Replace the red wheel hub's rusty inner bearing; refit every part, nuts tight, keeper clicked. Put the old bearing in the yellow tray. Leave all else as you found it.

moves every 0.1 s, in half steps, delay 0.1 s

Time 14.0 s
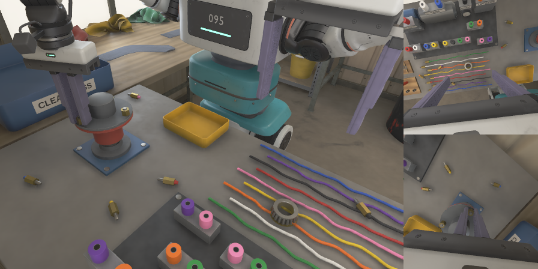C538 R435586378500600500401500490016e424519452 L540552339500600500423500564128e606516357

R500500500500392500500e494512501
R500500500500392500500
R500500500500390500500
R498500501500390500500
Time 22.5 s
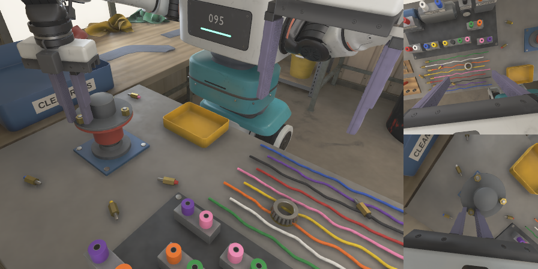C538 R435585378500600500599500488023e420529451 L540552339500600500423500564128e606516357

R500500500500536500500e502490504
R500500500500570500500
R500500500500592500500
R500500500500604500500
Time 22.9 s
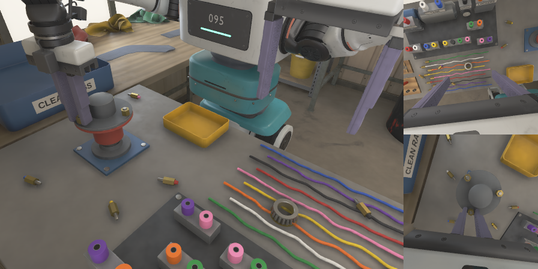C538 R435585378500600500584500446023e421527451 L540552339500600500423500564128e606516357

R500500500499610498500
R500500500500612500500e504484505
R500500500500612500500
R502498499500612500500
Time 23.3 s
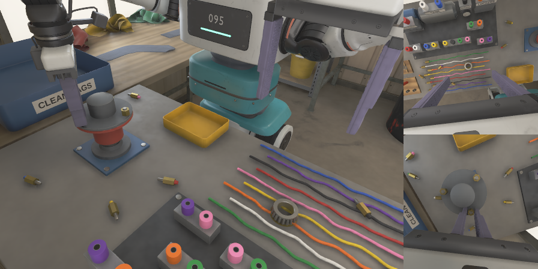C538 R435585378500600500516500401023e421524452 L540552339500600500423500564128e606516357

R500500500500610500500
R500500500500610500500
R500500500499612498500e506482504
R500500500499612498500
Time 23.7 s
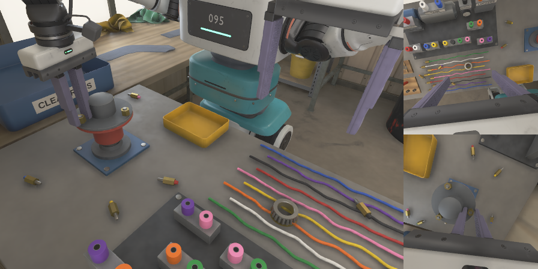C538 R435585378500600500430500429023e423522452 L540552339500600500423500564128e606517357

R500498500500610500500
R500500500500610500500
R500500500500610500500
R500500500500612500500
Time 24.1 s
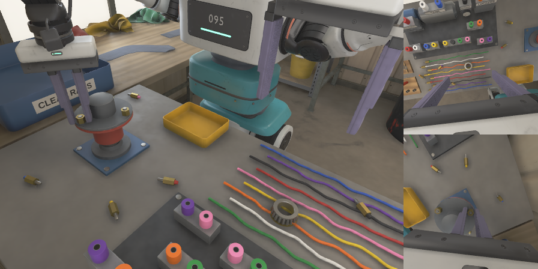C538 R435585378500600500400500504023e424519453 L540552339500600500423500564128e606517357

R500500500500612500500e511480500
R500500500500610500500
R500500500500610500500
R500500500500612500500
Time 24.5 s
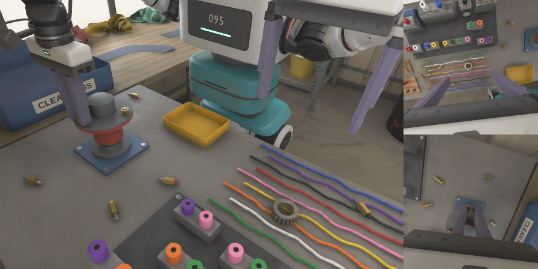C538 R435585378500600500428500570023e426515453 L540552339500600500423500564128e606516357

R500500500500612500500
R500500500500610500500e517476499
R500500500502610499500
R500498500500610500500
